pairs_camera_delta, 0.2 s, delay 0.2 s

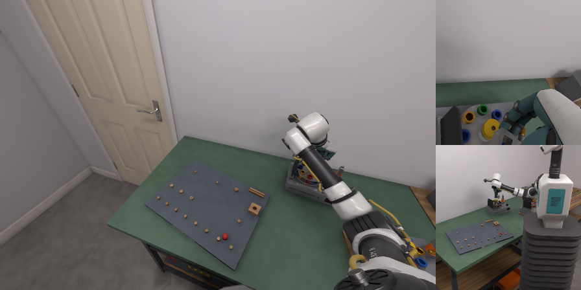R 388 61 695, 0 78 62, 92 -24 31, 23, tips 14 28 124, 23 65 125, 6 65 125, -10 43 56, -22 42 51. Base. Head -22 38. Camera 1524, 0 -78 -62

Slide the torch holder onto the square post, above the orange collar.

position x=+53 y=-3 z=-7 rotation rx=-0.2 ry=+14.9 rz=+11.5 grip=-15 thumb thumb_x=+2 thumb_y=+20 thumb_z=-6 index index_x=-1 index_y=-10 index_z=-3 middle middle_x=+0 middle_y=-9 middle_z=-4 ring ring_x=+0 ring_y=-1 ring_z=+0 little little_x=+1 little_y=+0 little_z=+0
